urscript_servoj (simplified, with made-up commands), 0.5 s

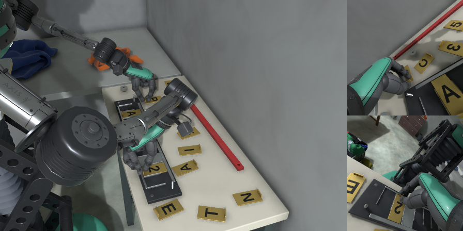R joints 44 31 -67 81 80 -105 -130, 337 -148 29, -2 -1 -100, -100 6 2, 1, tips 14 37 125, 24 52 126, 7 54 125, -10 43 56, -22 41 51. L joints 14 50 -47 109 7 -53 60, 437 202 18, 7 -1 -100, -100 0 -7, 4, tips 15 -35 125, 24 -54 126, 6 -54 126, -10 -41 66, -22 -39 60. Torso joints 361. Camera 228 -741 608, 26 78 -57, 95 -32 0
right: servoj([0.7721, 0.5427, -1.1682, 1.4211, 1.3966, -1.8403, -2.2656])
right: rq_move(253)
right: set_thumb([0.014, 0.037, 0.125])
right: set_index([0.024, 0.052, 0.126])
right: set_middle([0.007, 0.054, 0.125])
right: set_ring([-0.010, 0.043, 0.056])
right: set_little([-0.022, 0.041, 0.051])
left: servoj([0.2362, 0.8673, -0.8283, 1.8951, 0.1186, -0.9239, 1.0452])
left: rq_move(244)
left: set_thumb([0.015, -0.035, 0.125])
left: set_index([0.024, -0.054, 0.126])
left: set_middle([0.006, -0.054, 0.126])
left: set_ring([-0.010, -0.041, 0.066])
left: set_little([-0.022, -0.039, 0.060])
set_torso([0.361])

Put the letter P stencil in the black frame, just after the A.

right: servoj([0.7723, 0.5423, -1.1684, 1.4202, 1.3959, -1.8403, -2.2655])
right: rq_move(219)
right: set_thumb([0.015, 0.033, 0.125])
right: set_index([0.024, 0.062, 0.126])
right: set_middle([0.007, 0.060, 0.125])
right: set_ring([-0.010, 0.041, 0.062])
right: set_little([-0.022, 0.040, 0.056])
left: servoj([0.2366, 0.8662, -0.8301, 1.8909, 0.1201, -0.9228, 1.0433])
left: rq_move(254)
left: set_thumb([0.017, -0.052, 0.118])
left: set_index([0.021, -0.045, 0.123])
left: set_middle([0.005, -0.047, 0.121])
left: set_ring([-0.010, -0.041, 0.062])
left: set_little([-0.021, -0.039, 0.056])
